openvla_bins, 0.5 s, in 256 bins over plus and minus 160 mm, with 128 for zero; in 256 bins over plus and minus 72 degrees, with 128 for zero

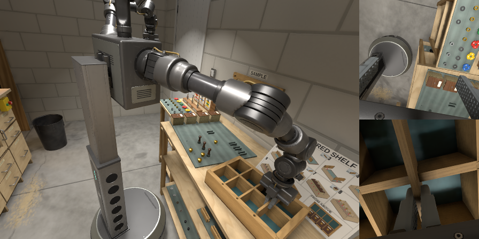R 354 335 653, -9 88 47, 53 44 -73, 7. L -224 -528 1268, -9 88 47, 93 -9 34, 110. Base. Camera 1519, 8 -88 -47

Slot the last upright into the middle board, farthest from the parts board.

127 141 135 128 128 128 0 128 128 128 128 128 128 255 128 128 128
